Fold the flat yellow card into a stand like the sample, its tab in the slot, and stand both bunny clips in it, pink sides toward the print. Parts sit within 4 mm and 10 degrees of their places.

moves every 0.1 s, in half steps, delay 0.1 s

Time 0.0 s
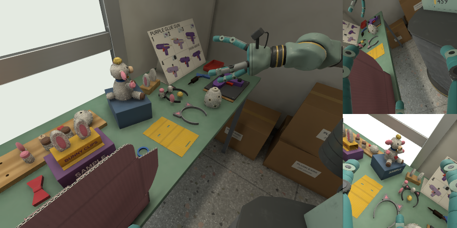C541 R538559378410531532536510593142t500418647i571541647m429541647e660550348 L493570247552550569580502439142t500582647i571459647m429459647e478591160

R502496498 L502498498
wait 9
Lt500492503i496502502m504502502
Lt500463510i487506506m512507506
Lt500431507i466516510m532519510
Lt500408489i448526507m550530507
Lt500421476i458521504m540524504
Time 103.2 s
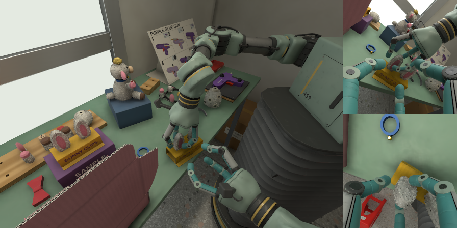C541 R507610338484598487578521559036t500474647i523513646m477513646e542551411 L523596313441514580517406529056t500536647i531482647m469482646e610633254

R502476502
R502466502
R502448502
R502424502
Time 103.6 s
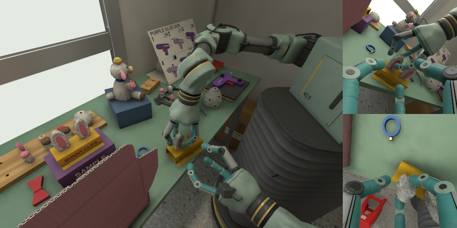C541 R507607338484598487578521559036t500474647i523513646m477513646e543549411 L523596313441514580517406529056t500536646i531482647m469482646e610633254

R507400505
R513382511
R526376517e517428508
R539380526e518432520
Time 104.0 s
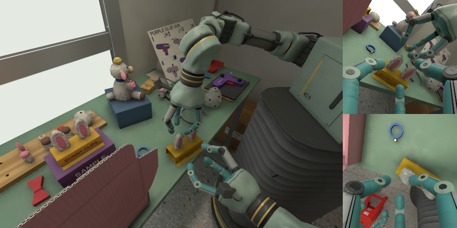C541 R508590339484598487578521559037t500474647i523513646m477513646e544539411 L523596313441514580517406529056t500536647i531482647m469482646e610633254

R541406526
R528442521
hold
hold
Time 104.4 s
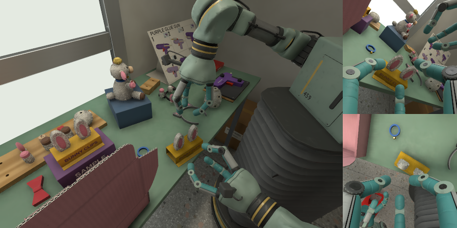C541 R513576342483598487578521559037t500474647i523513646m477513646e547530415 L523596313441514580517406529056t500536647i531482647m469482646e610633254

hold
R502498502
hold
hold
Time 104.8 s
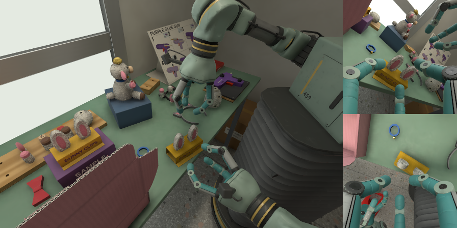C541 R513575342484598487578521559037t500474647i523513646m477513646e547529415 L523596313441514580517406529056t500536646i531482647m469482646e610633254

hold
hold
hold
hold
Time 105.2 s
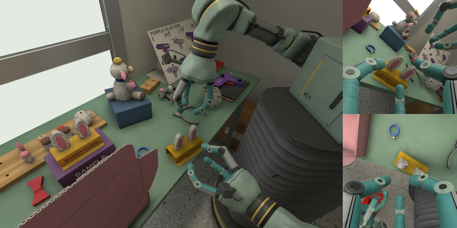C541 R513575342484598487578521559037t500474647i523513646m477513646e547529415 L523596313441514580517406529056t500536646i531482647m469482646e610633254

hold
hold
hold
hold
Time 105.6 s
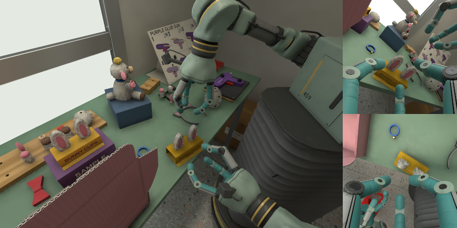C541 R513575342484598487578521559037t500474647i523513646m477513646e547529415 L523596313441514580517406529056t500536646i531482647m469482646e610633254

done
